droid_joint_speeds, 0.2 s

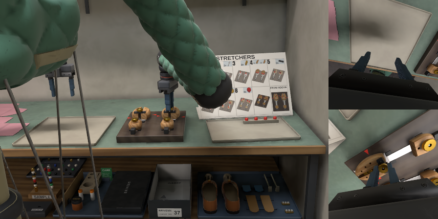R joints 35 17 -45 80 35 -95 127, 810 -78 88, 0 0 -100, -100 -2 0, 25. L joints 46 60 -72 114 62 -79 70, 626 326 173, 0 0 -100, 30 -95 0, 70. Torso joints 946. Base. Camera -509 -623 507, 88 38 -29, 38 -92 -5

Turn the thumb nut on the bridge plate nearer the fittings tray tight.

[-0.19, -0.21, 0.40, 0.00, -0.36, -0.17, 1.74, 1.00, 0.01, 0.00, 0.00, 0.00, 0.01, -0.01, 0.00, 0.36, -0.006, 0.000, 0.000, 0.00]
